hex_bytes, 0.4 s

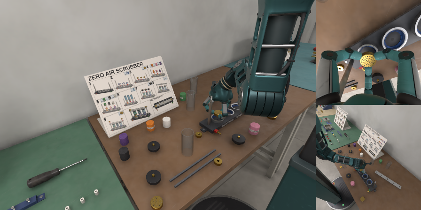R 249 488 651, 0 100 0, 89 0 -45, 32, tips 0 -25 136, 21 12 136, -21 12 136. Base. Camera 1336, -4 53 84, 100 8 0

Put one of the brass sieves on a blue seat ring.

800800829800800800E2780080080080F7ED7F87F07ED7F9800800800
